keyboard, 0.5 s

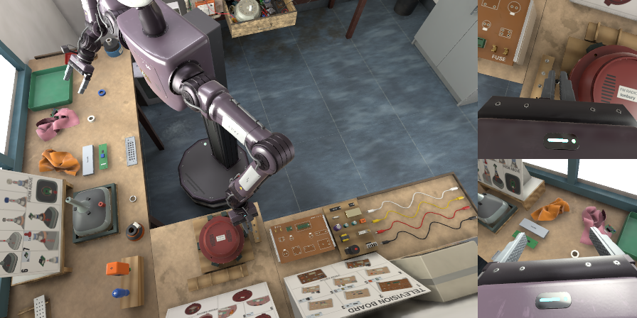R -793 951 830, -55 57 -61, -75 0 66, 110. L 1 1169 209, 22 84 -50, -91 0 -41, 8. Base. Camera 1255, -3 91 42, 100 3 0

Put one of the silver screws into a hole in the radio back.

L> a20 r19 s52 q18 x8
